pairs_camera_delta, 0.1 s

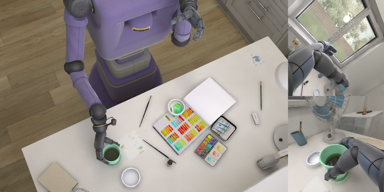R -147 258 1356, 56 66 50, -55 75 -38, 76, tips 16 -6 105, 26 86 107, 7 85 107. L 145 -241 1080, -61 65 -45, -79 -56 25, 83, tips 17 11 104, 26 -92 107, 7 -92 107. Camera 1432, 5 -42 -91

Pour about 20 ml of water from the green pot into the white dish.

R: position x=+6 y=-20 z=-33 rotation rx=-0.2 ry=-0.2 rz=-0.2 grip=-15 thumb thumb_x=+2 thumb_y=+27 thumb_z=+3 index index_x=+0 index_y=-25 index_z=-2 middle middle_x=+0 middle_y=-18 middle_z=+0 | L: position x=+0 y=+0 z=+0
